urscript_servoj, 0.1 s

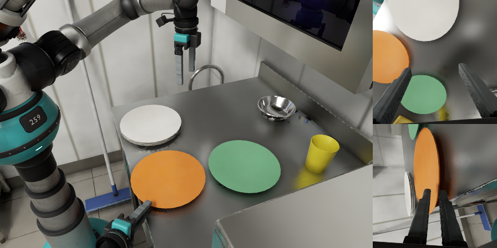R joints 78 45 -118 94 -3 34 -28, 371 9 32, -5 92 -39, 1 -39 -92, 14. L joints 144 76 -125 105 106 -104 27, 331 363 246, 0 0 -100, 0 100 0, 80. Torso joints 253. Camera 639 -343 660, -31 72 -62, 92 40 0
servoj([1.3701, 0.7791, -2.0542, 1.6488, -0.0527, 0.5997, -0.4888]) # right
rq_move(211) # right
servoj([2.5147, 1.3236, -2.1849, 1.8266, 1.8500, -1.8167, 0.4699]) # left
rq_move(0) # left
set_torso([0.253])

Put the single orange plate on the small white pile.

servoj([1.3537, 0.7696, -2.0477, 1.6329, -0.0521, 0.6014, -0.4982]) # right
